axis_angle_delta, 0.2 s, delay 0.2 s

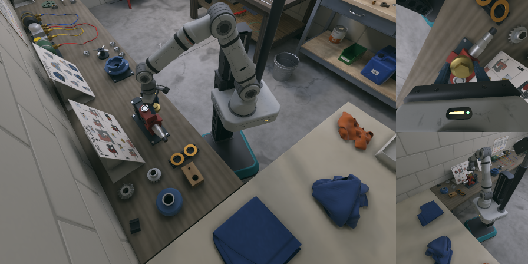R 16 -488 233, 1 1 -100, 89 -46 0, 55. Base. Camera 750 -461 1059, -53 14 -84, 29 96 -2

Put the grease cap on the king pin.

position: -2.7 -1.7 0.2; rotation: -0.09 0.22 0.97 2.1; gripper: 4.3
base: 0.0 0.0 0.0
